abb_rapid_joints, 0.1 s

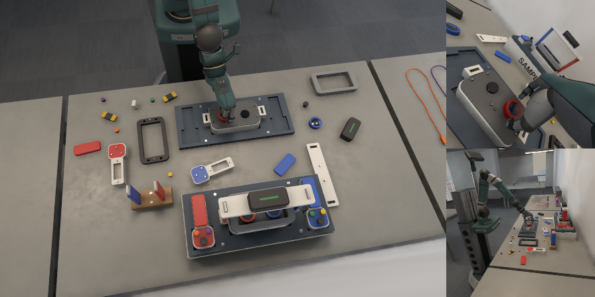R joints -10 7 137 -2 -3, 487 87 81, 2 -2 -100, 98 20 1, 32, tips 15 13 124, 15 79 125, 6 43 70. Torso joints 487. Base. Camera 918 -6 826, -38 8 -92, 15 99 3
MoveAbsJ [-9.7,7.2,136.6,-1.7,-2.6], vmax, fine, tool0;
g_MoveTo 32.4;
Set_thumb [14.6,13.4,124.5];
Set_index [15.1,78.9,125.2];
Set_middle [6.4,42.9,70.1];
Set_torso [486.6];
Set_base [0.0,0.0,0.0];

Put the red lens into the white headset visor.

MoveAbsJ [-9.6,4.4,137.4,4.0,-2.5], vmax, fine, tool0;
g_MoveTo 32.8;
Set_thumb [14.7,13.9,124.5];
Set_index [15.1,79.0,125.2];
Set_middle [6.4,43.6,73.3];
